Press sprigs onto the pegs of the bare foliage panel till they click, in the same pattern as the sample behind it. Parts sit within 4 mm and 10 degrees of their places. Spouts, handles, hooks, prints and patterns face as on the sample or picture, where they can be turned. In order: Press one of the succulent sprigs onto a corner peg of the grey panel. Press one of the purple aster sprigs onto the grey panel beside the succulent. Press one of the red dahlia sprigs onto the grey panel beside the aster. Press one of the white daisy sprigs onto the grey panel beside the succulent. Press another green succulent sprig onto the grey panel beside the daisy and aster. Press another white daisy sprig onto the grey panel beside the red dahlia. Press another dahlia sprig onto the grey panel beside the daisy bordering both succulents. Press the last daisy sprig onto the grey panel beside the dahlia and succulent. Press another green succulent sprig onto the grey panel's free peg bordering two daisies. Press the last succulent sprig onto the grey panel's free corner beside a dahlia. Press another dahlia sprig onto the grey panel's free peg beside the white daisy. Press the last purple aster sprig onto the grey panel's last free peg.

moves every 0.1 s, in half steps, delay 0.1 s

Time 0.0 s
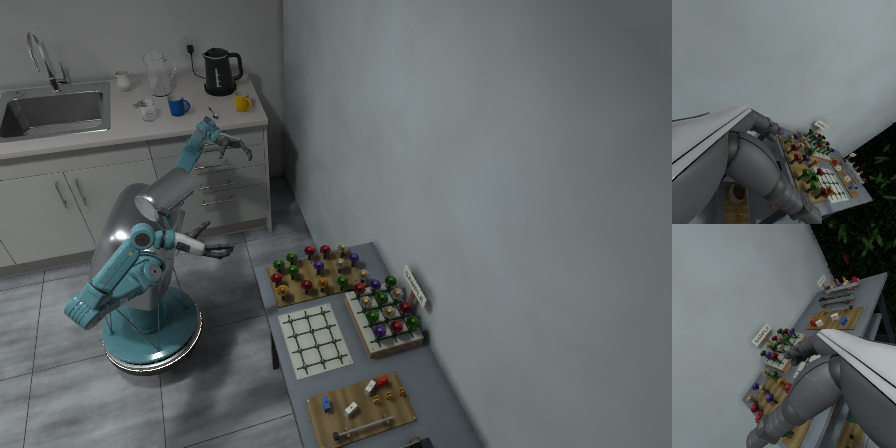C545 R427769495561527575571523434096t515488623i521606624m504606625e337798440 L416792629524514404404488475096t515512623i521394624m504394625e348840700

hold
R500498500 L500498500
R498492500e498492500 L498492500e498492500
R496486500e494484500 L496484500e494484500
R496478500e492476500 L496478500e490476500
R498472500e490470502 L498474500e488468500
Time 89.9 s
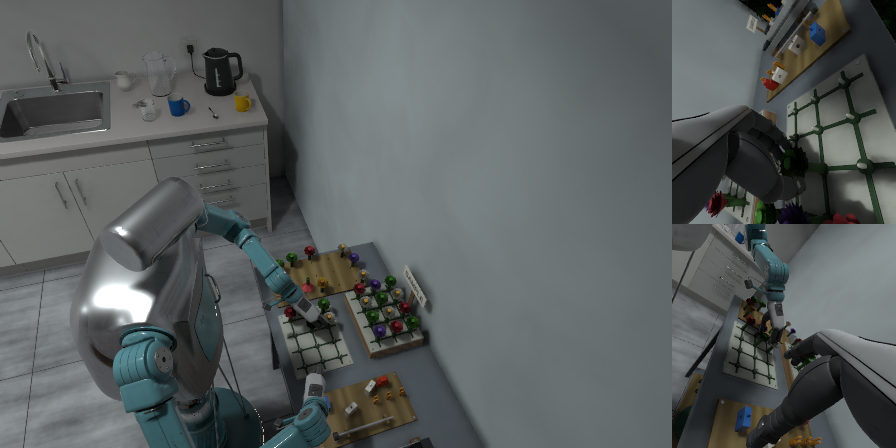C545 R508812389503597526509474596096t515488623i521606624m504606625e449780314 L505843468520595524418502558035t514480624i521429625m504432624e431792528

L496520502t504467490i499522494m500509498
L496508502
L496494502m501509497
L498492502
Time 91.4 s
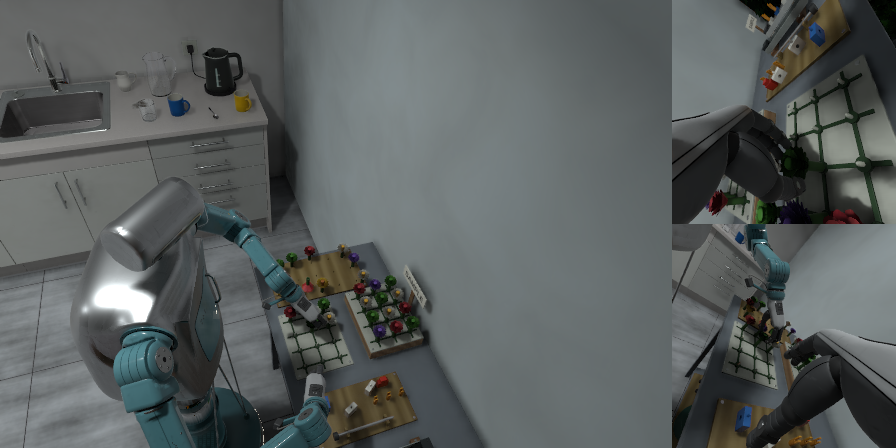C545 R508812389502597526509474596096t515488623i521606624m504606625e449780314 L504842468518595524418501558039t514481624i521425626m503429625e431791528

L507462520500498500500t501508500m501490500
L516458549500494500500t501505500
L523466575500488500500
L529480591502484500500e492462544
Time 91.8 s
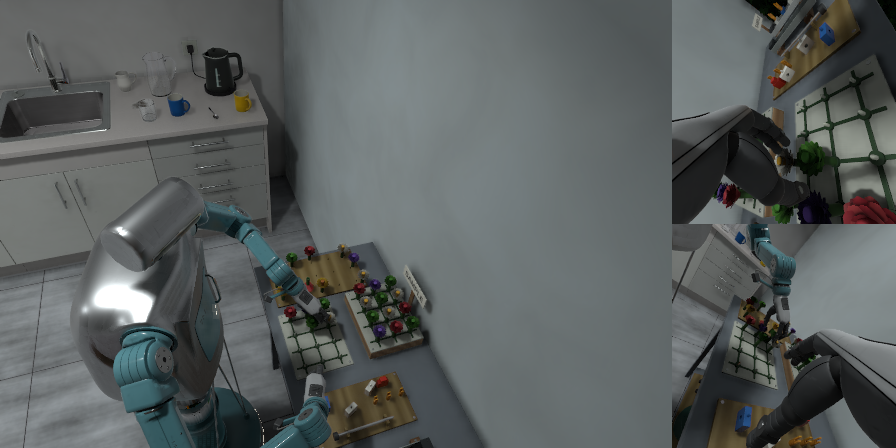C545 R508812389502597526509474596096t515488623i521606624m504606625e449780314 L506835476518595525417501555054t515488624i521419626m504419625e431786534

L530492599502482500500
L532498601502480500500
L530500601502480500500
L530500601500478500500
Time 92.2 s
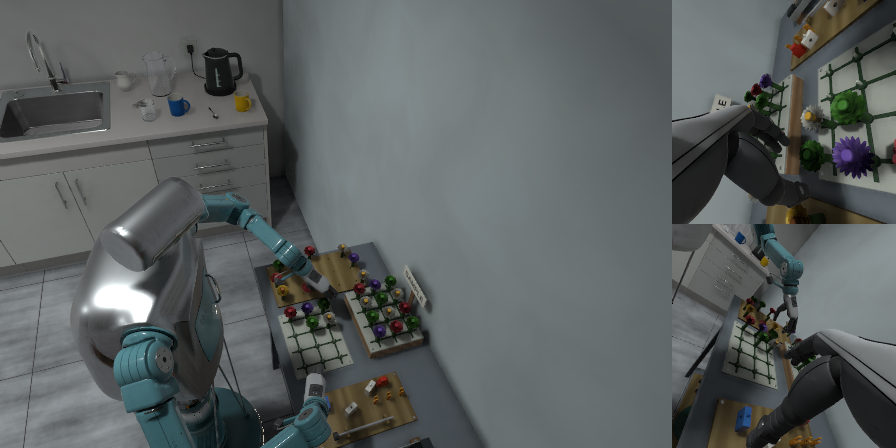C545 R508812389502597526509474596096t515488623i521606624m504606625e449780314 L513833497514595528410500543055t515488624i521418626m504418625e429779542

L532500601500478500500
L532500601502478500500
L532500601502476500500
L530500601502478500500
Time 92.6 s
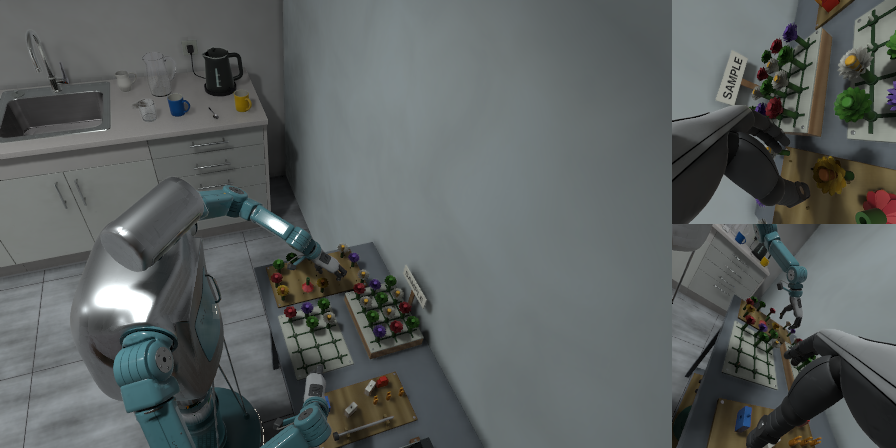C545 R508812389502597526509474596096t515488623i521606624m504606625e449780314 L519833519508595530404500528055t515488624i521418626m504418625e429776544

L530500601502478500500
L530502601502480500500
L530502597502482498500
L529502589502484498500
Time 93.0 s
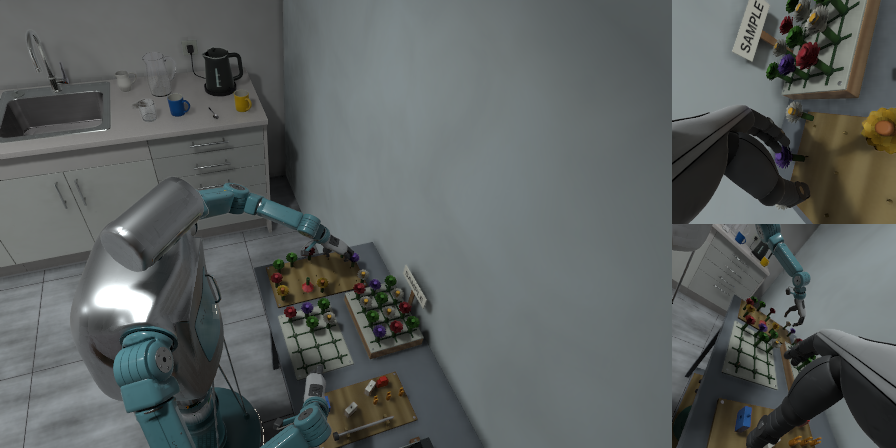C545 R508812389502597526509474596096t515488623i521606624m504606625e449780314 L526834541503595532401499512055t515488624i521418626m504418625e432773545

L523506579502488500500
L518508559502492500500
L513508538
L505506518
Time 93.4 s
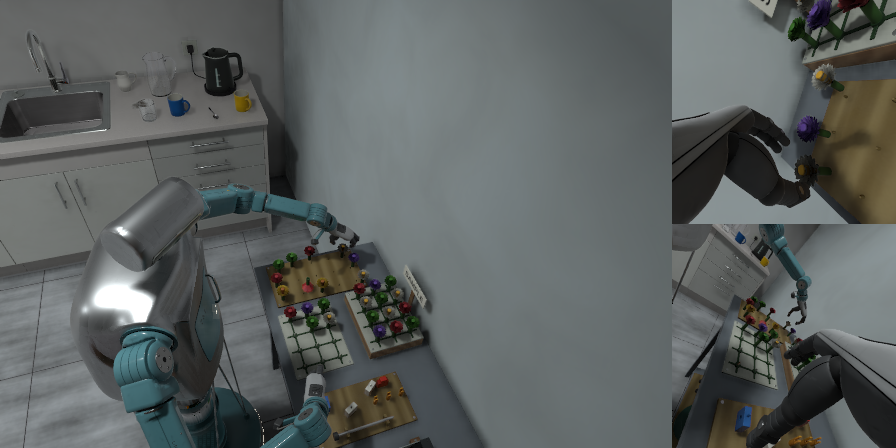C545 R508812389502597526509474596096t515488623i521606624m504606625e449780314 L531835556501594533400499504055t515488624i521418626m504418625e436773543

L502502506
hold
hold
L500512500500498500500
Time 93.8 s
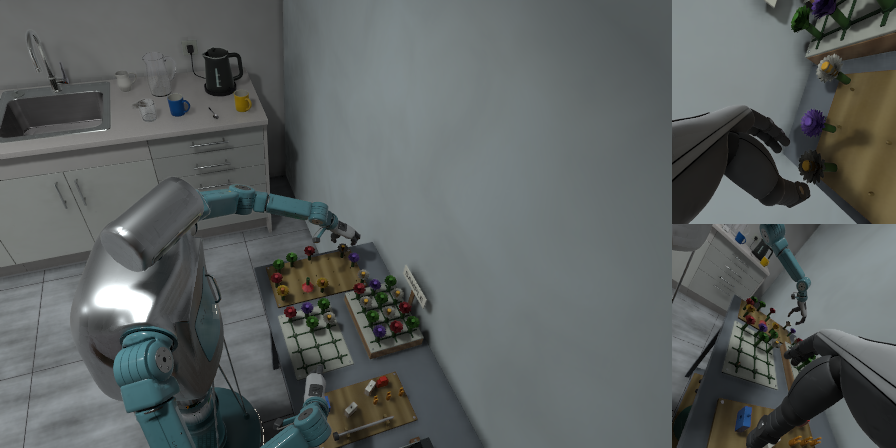C545 R508812389502597526509474596096t515488623i521606624m504606625e449780314 L531835558501594533400500504055t515488624i521418626m504418625e437773542

L500524500
L500532500
L502534500t500496500i500503499m500502500
L500528500t500494500i500505499m500505500
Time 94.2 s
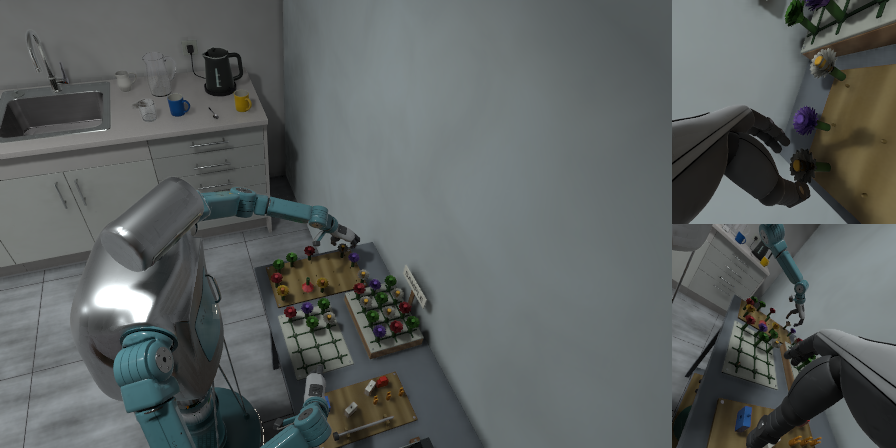C545 R508812389502597526509474596096t515488623i521606624m504606625e449780314 L531842558501594533400500503054t515488624i521419626m504419625e438775540

L500518500i500505500
Lt500496500i500505500m500505500
L500504500500500498500t500496500i500504500m500504500
Li500505500m500504500
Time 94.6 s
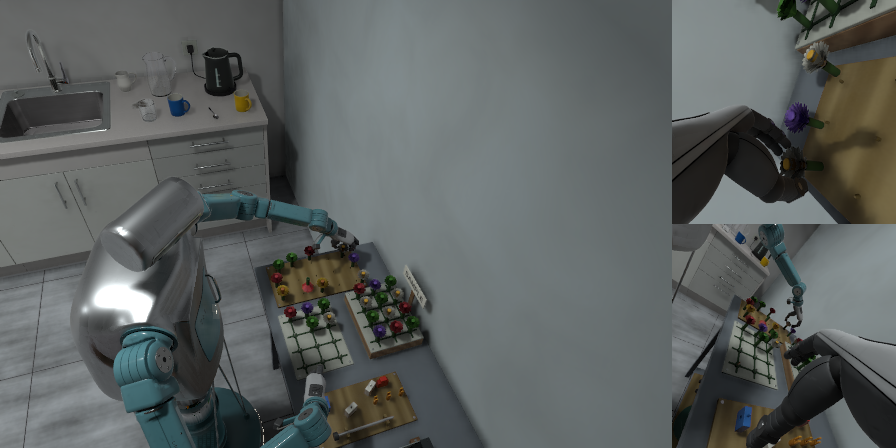C545 R508812389502597526509474596096t515488623i521606624m504606625e449780314 L531844558501594533400500503042t515482624i521425625m504425625e438776539

L500500500t500501500i500504500m500504500
Li500499500m500504500
Lm500504500
Lm500504500
Lt500496500i500503500m500499500
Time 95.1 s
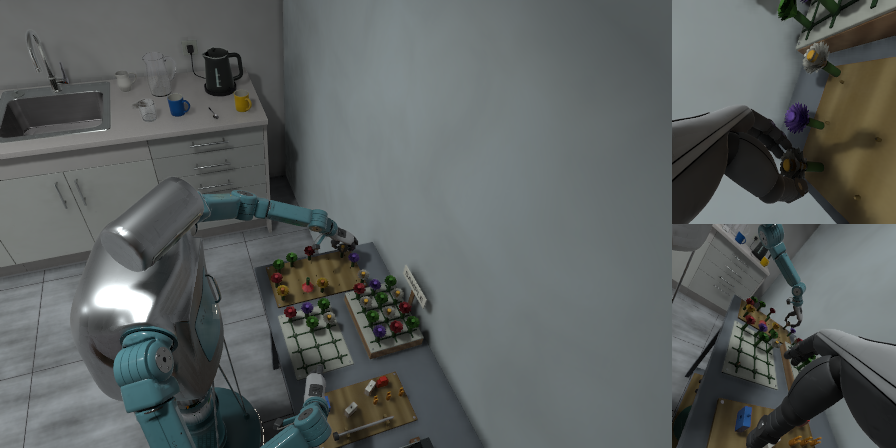C545 R508812389502597526509474596096t515488623i521606624m504606625e449780314 L531844558501594533400500503041t515484624i521425625m504429625e438776539

L500498500t500493500i500505500m500499500
L500492502e502488508
L500482500t500496499m500503499e500486510
L498466498
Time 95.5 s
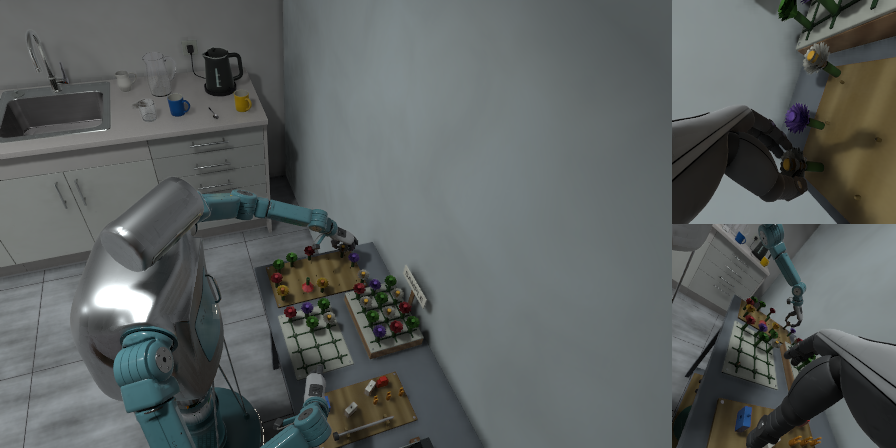C545 R508812389502597526509474596096t515488623i521606624m504606625e449780314 L531843558501594533400500503038t515481625i521427626m504428625e438774540

L494452492500502502500
L489436472500504502500t500497500m500502500
L480428449500506500500
L469440431500510500500m500501500
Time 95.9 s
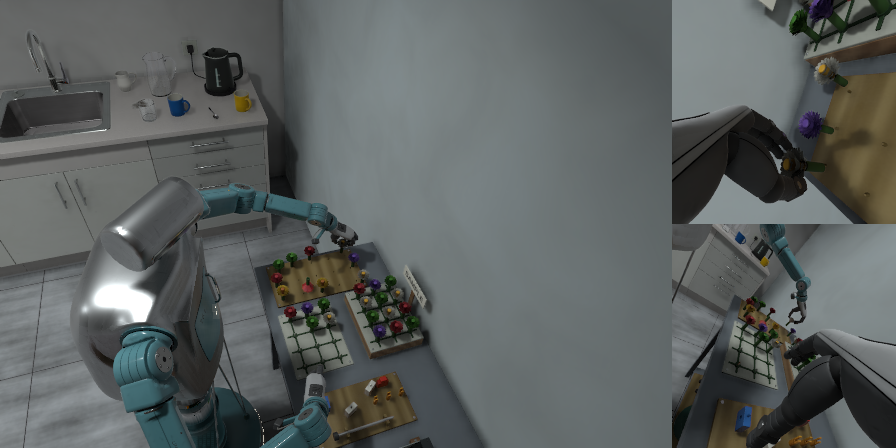C545 R508812389502597526509474596096t515488623i521606624m504606625e449780314 L530831553502594533400500505038t515481624i521428626m504429625e433770546

L463458417500512500500
L459478406498516500500
L457488404500518502500
L455496404500518502500
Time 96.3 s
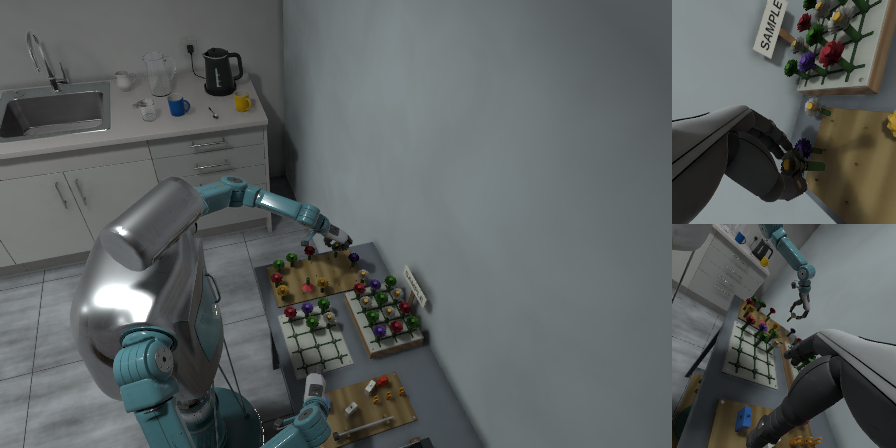C545 R508812389502597526509474596096t515488623i521606624m504606625e449780314 L522823535506594533401500516037t515481624i521428626m504430625e427769549

L458500402500518500500
L458502402498520500500
L458500402498520502500
L457500404500520502500e504514492
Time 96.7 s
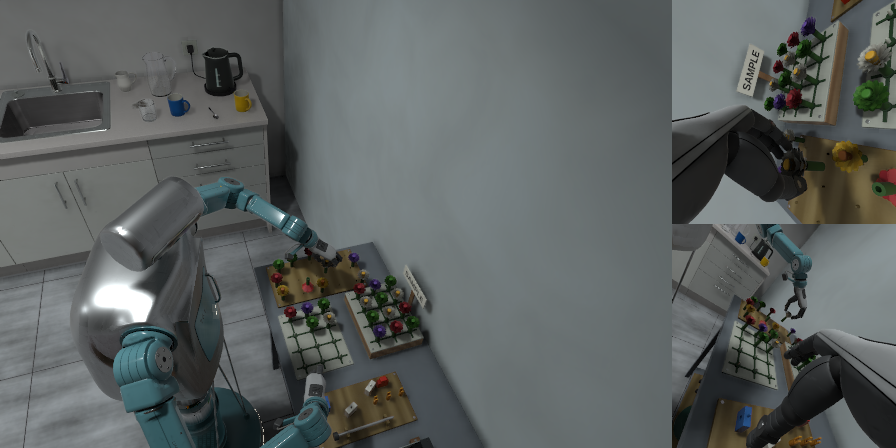C545 R508812389502597526509474596096t515488623i521606624m504606625e449780314 L512823514510594532404500530037t515481624i521428626m504430625e425772548

L458500402500520500500e508518488
L458500402500520500500
L457502404500520502500
L457506404500518502500
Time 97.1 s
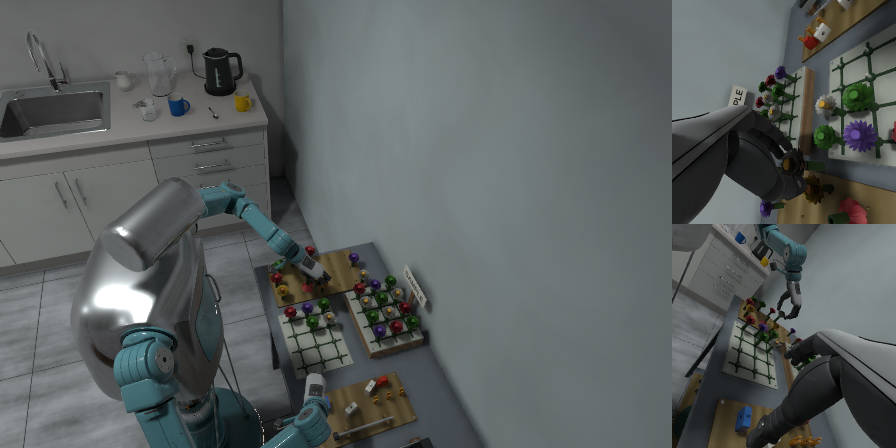C545 R508812389502597526509474596096t515488623i521606624m504606625e449780314 L503823493515594531410500543037t515481624i521428626m504430625e427778544

L457510404498516500500
L459520406498516500500
L461530413500514500500
L469544427500510500500
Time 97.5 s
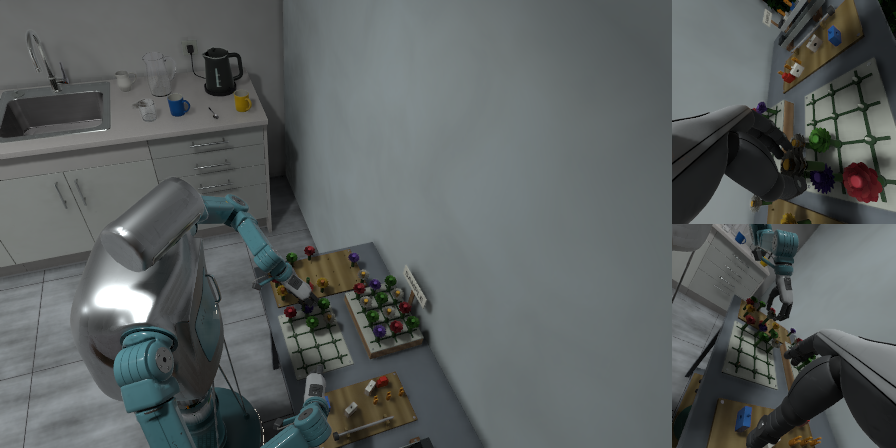C545 R508812389502597526509474596096t515488623i521606624m504606625e449780314 L494826473518594528416500554036t515481624i521428626m504430625e429787535

L478554447500506500500
L487550472
L494538488
L498522496
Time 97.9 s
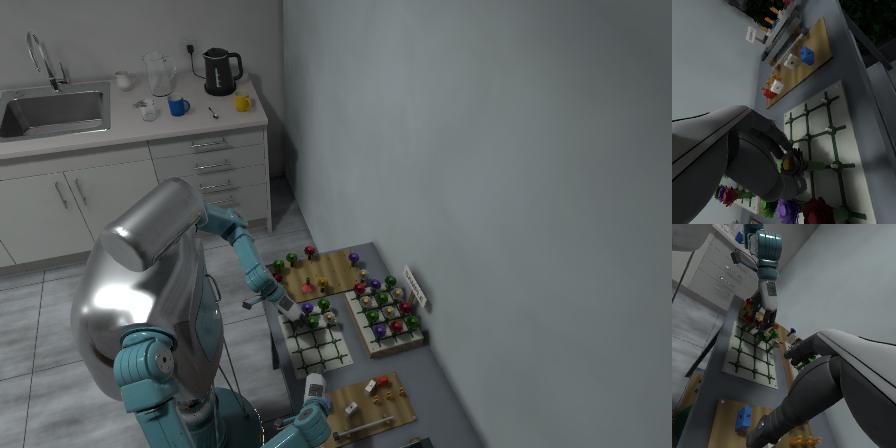C545 R508812389502597526509474596096t515488623i521606624m504606625e449780314 L490836463519594528418500557036t515480624i521428626m504430625e428793529

hold
L500500502
hold
hold
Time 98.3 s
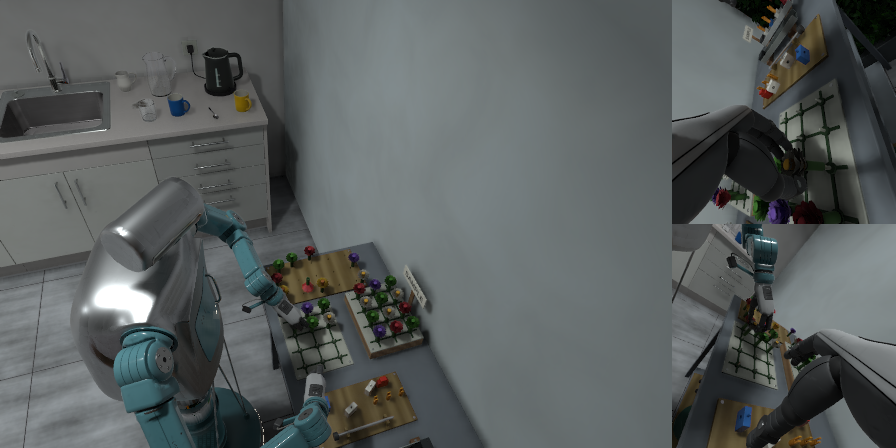C545 R508812389502597526509474596096t515488623i521606624m504606625e449780314 L490838463519594528418500557036t515480624i521428625m504430625e427793529

hold
L500502500500500498500
L498504500502500494500e498498502
L496506500502500492500
L498508500
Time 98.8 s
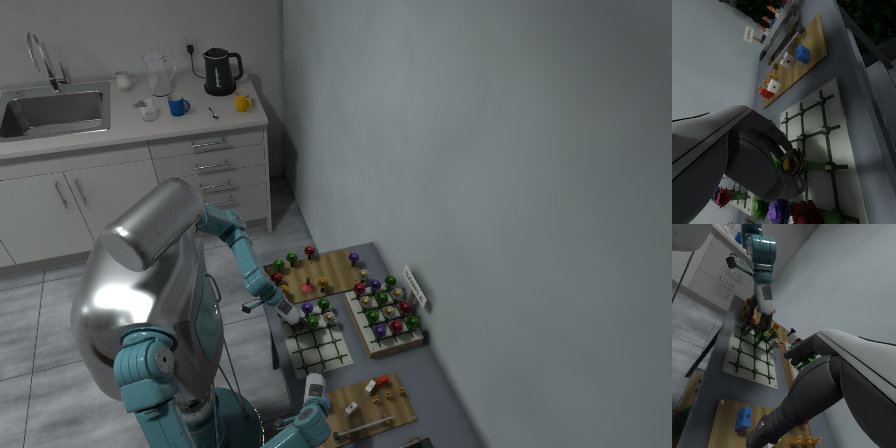C545 R508812389502597526509474596096t515488623i521606624m504606625e449780314 L490838463522593528418502557036t515480624i521428625m504430625e427793529

L500512500
L500512500
L500512498
L500512500
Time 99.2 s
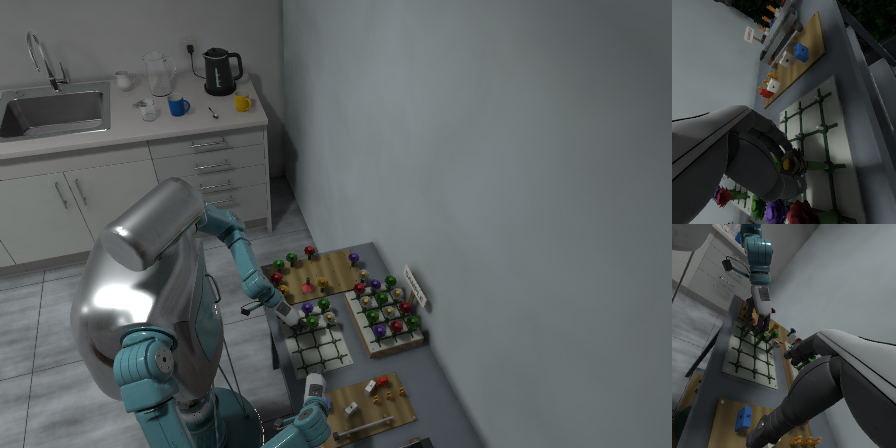C545 R508812389502597526509474596096t515488623i521606624m504606625e449780314 L489841463523593528418503557036t515480624i521428625m504430625e426794528

L500510500
L500508500i500503500m500502500
hold
hold
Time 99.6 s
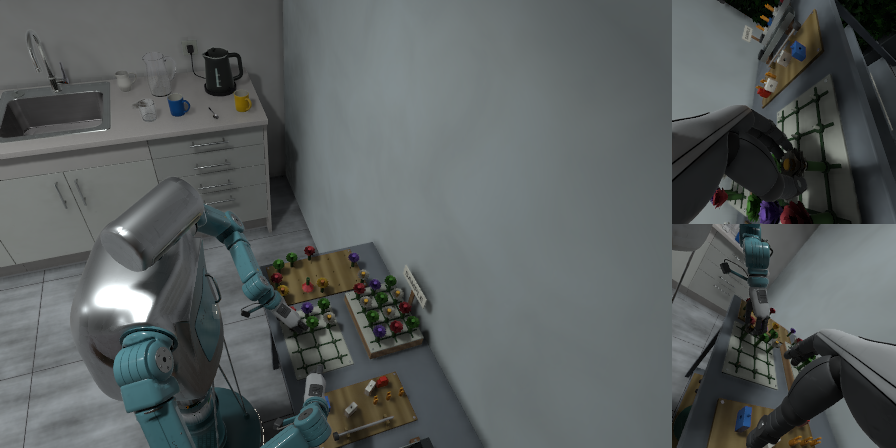C545 R508812389502597526509474596096t515488623i521606624m504606625e449780314 L489843463523593528418503557037t515481625i521428626m504430625e425794528

Lt500496499
Lt500495499i499503499
Lt501486498i499509498m500504499
L500502502t502475494i499516495m500508497
L500504502t503465489i499522493m500511496
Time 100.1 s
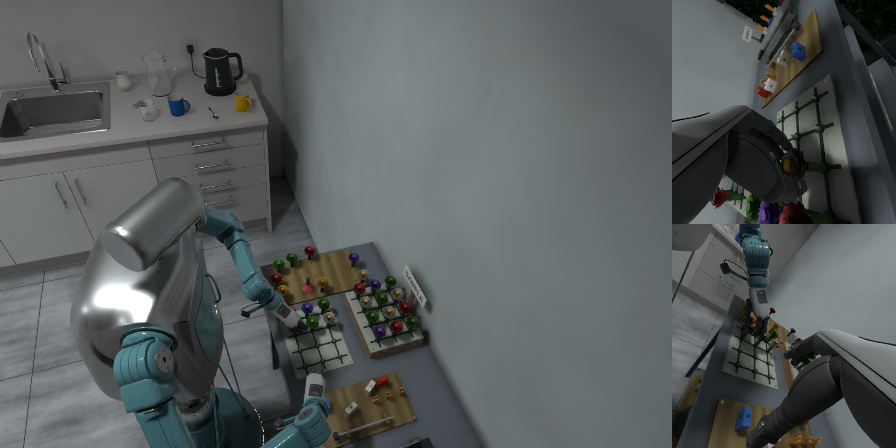C545 R508812389502597526509474596096t515488623i521606624m504606625e449780314 L489843463523593528418503557036t515481624i521428626m504431625e425794528

L500506502
L500508502i499522493
L500512502
L500518502
